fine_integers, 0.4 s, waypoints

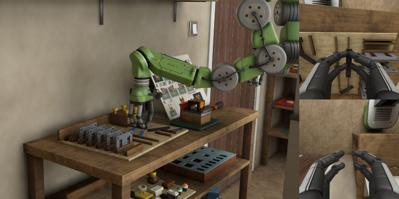R 333 -497 136, 0 0 -100, 0 100 0, 22, tips 18 -19 146, 18 19 147, -18 19 147, -18 -19 146. L 422 381 84, 0 0 -100, -5 100 0, 1, tips 18 6 145, 18 -10 145, -18 -10 145, -18 9 145. Base. Camera -520 1608 536, 58 -79 -22, -80 -60 2
33278,-49687,13558,-71,31398,23,2198,1847,-1881,14634,1842,1917,14691,-1842,1899,14682,-1842,-1938,14631,42197,38058,8401,-778,31370,-40,65,1841,635,14523,1842,-1031,14537,-1842,-1049,14545,-1842,917,14503,0,0,0

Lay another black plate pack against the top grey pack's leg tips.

33301,-49679,13552,-72,31398,24,2202,1847,-1850,14638,1842,1889,14682,-1842,1885,14683,-1842,-1944,14615,42297,38036,11545,-787,31409,-91,0,1839,-1210,13472,1842,1622,12988,-1842,1599,12997,-1842,-1634,12955,2,2,-2
